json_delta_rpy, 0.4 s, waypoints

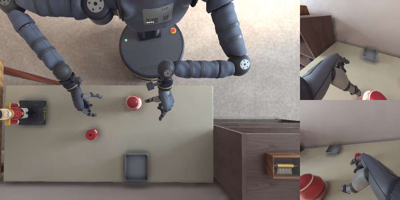R 429 -356 133, 32 60 -73, 88 -47 0, 50, tips 15 3 125, 15 91 126, 6 44 74, -10 40 66, -21 39 60. L 504 -91 153, 28 -57 -77, -90 -44 0, 64, tips 15 8 124, 15 -97 126, 6 -43 74, -10 -40 66, -21 -39 59. Base. Camera 483 -102 1088, -3 0 -100, 20 98 -1

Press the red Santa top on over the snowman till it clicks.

{"done": true}
